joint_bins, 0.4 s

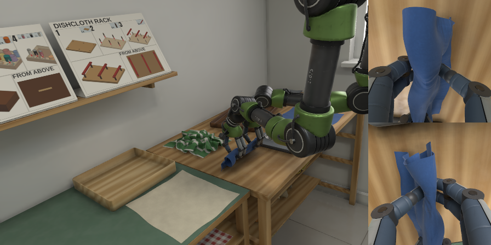R joints -24 0 97 -16 -64 -154, 487 -69 58, -7 -1 -100, -100 0 7, 5, tips 0 -12 145, 12 9 146, -12 10 147. L joints -25 2 95 -15 -64 -153, 499 55 57, -6 0 -100, 100 -1 -6, 17, tips 0 17 145, 12 -16 146, -12 -18 147. Torso joints 714. Base. Camera -179 923 635, 70 -62 -35, -69 -71 -12

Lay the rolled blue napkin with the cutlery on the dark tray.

132 136 131 137 108 119 0 128 128 128 128 128 128 128 128 128 131 136 130 135 109 121 3 128 126 127 128 130 128 128 130 127 128 128 128 128
